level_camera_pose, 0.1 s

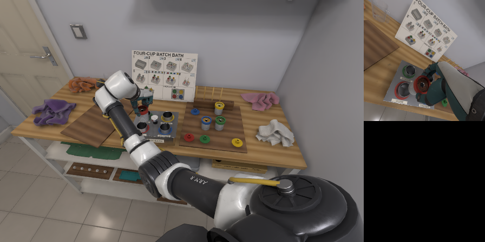R -179 493 571, 0 100 0, 29 0 96, 46, tips 16 17 124, 24 78 125, 6 78 125, -10 42 56, -22 42 51. Base. Head -37 45. Camera 695, 0 70 71, 100 0 0
R455623393500600500529500596046t500500500i500500500m500500500r500500500l500500500 B500500500 E500500

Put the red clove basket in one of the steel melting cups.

R451628392500600500527500596031t501517497i499491499m500491498r499499501l501500500
